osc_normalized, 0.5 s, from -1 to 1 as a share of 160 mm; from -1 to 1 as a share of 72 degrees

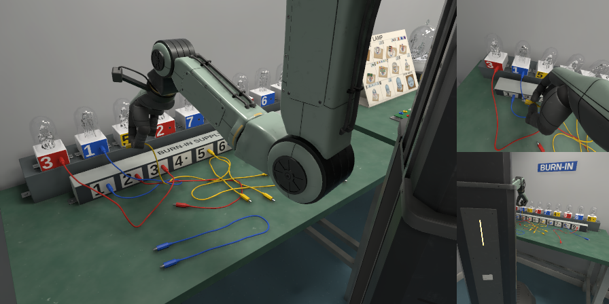R 487 -113 161, 12 35 -93, 70 -69 -17, 0, tips 22 43 129, 25 65 131, 8 54 75, -13 52 68. Base. Camera 9 427 554, 34 -79 -51, -92 -39 0

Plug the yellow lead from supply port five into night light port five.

[0.007, -0.144, 0.003, 0.000, 0.014, -0.426, 1.00, 0.000, 0.000, 0.000, 0.000, 0.000, 0.000, 0.000, 0.000, 0.000, 0.000, 0.000, 0.000, 0.000, 0.000, 0.000]
